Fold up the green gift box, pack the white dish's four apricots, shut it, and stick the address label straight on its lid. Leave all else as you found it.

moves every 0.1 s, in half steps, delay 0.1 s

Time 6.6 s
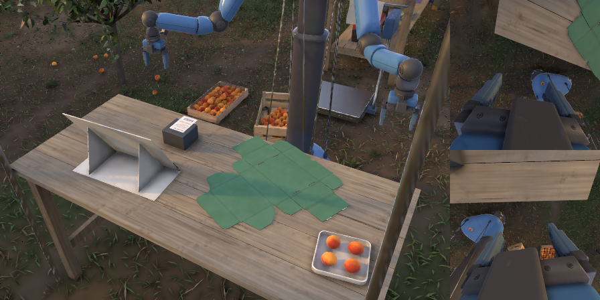C538 R405725715500600500407500537094e482678732 L649725575500600500407500537094e638678654

hold
B501501500
B504502499
B507504498
B511506497
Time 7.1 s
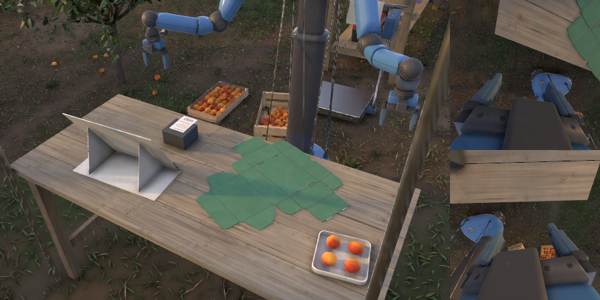C538 R405725715500600500407500537094e483678731 L649724574500600500407500537094e638678653

R501500496 B515509496
B518511494
B521512493
B524514493
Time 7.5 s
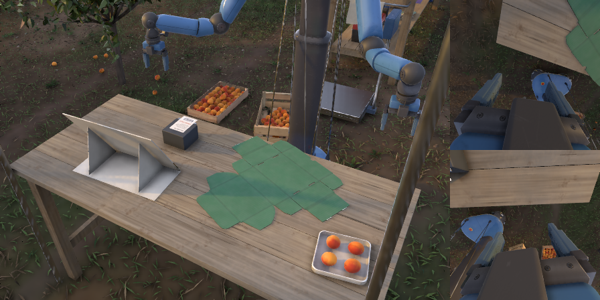C538 R406725709500600500408500538094e484678726 L648725565500600500408500539094e638678645

B527515493
B529517492
B530518491
B532519490
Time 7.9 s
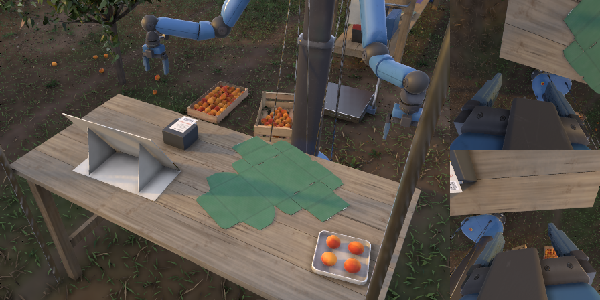C538 R408725698500600500409500541094e486678711 L645724548500600500409500541094e638678626

B534519490
B536520490
B536521489
B536521489
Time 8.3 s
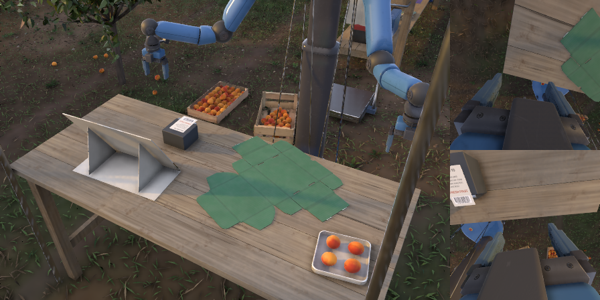C538 R409725686500600500410500544094e487678697 L641725528500600500410500544094e636678607

B536520489
B536520490
B535520490
B533520490
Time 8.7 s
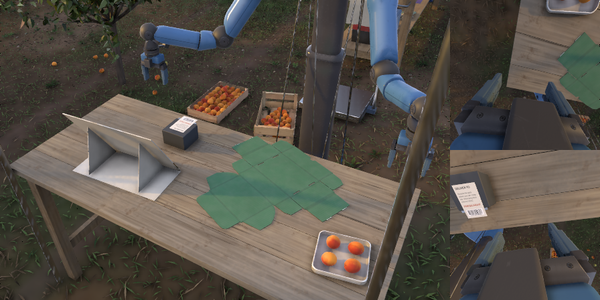C538 R409725675500600500411500546094e488678686 L637725510500600500411500546094e635678592

B532519490
B531518491
B529516492
B526515493
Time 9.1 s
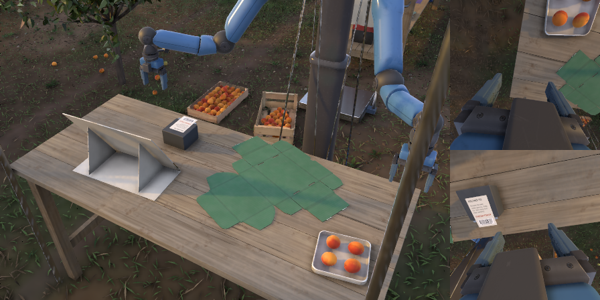C538 R410725664500600500413500549094e489678672 L633725493500600500413500549094e633678574

B523513493
B520512494
B517510495
B514508496
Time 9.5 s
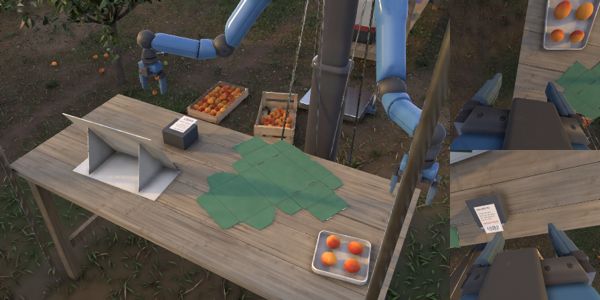C538 R410725655500600500414500551094e489678660 L629725479500600500414500551094e630678559

B510506497
B506504498
B503502499
hold
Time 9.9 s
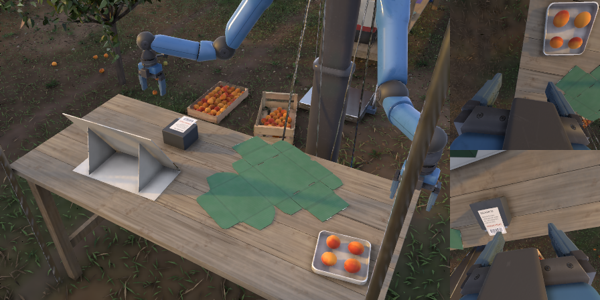C538 R410725653500600500414500551094e489678657 L628725475500600500414500552094e630678555

hold
hold
hold
hold
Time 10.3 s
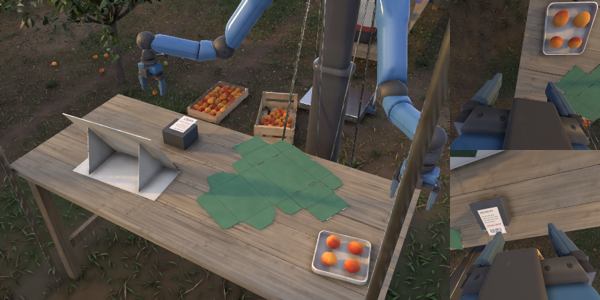C538 R410725654500600500414500551094e489678658 L628724476500600500414500552094e630678555

R516504490500502500460 L493504507500502500460
R533508482498504502460 L483506518500504502460
R556516472497506504460 L470510530498504502460
R576522462497508504460 L458512539497506504460
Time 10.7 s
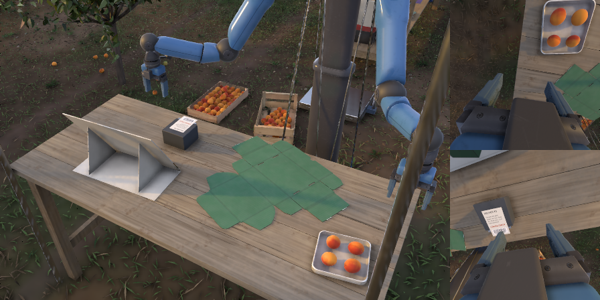C538 R417727649499600499416499554072e496682657 L624726479499600499415500553076e629680559

R589524456495508503460 L451518550497510504460
R593524452495508503460 L444520555497510504460
R594524451496510501460 L442522556497510506460
R594524451496510501463 L442522556497510506467
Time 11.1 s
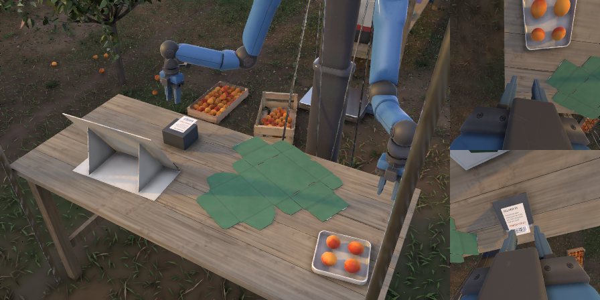C538 R437732639496600496420499560023e517690656 L612730491496600497420499560018e626686571

R594524451496510501500 L439520558497510506500
R594522451495510503500 L439520558497512506500
R596520451494510503500 L441522558497512504500
R596520451494510501500 L441522558497510504500
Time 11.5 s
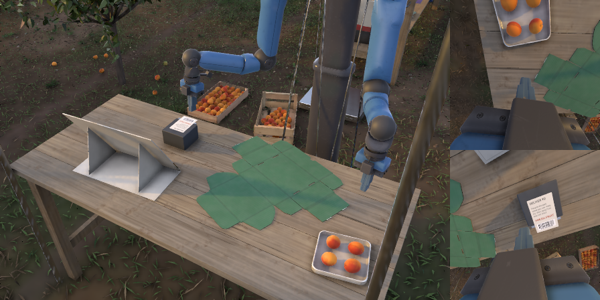C538 R456737629493600494424498565000e532692658 L600735502493600495425498566000e625689580

R594520451494512501500 L442520556497510506500
R594520451494512501500 L440520556497510506500
R596518451494510501500 L439520558497510506500
R596516449496510501500 L439522558497510506500
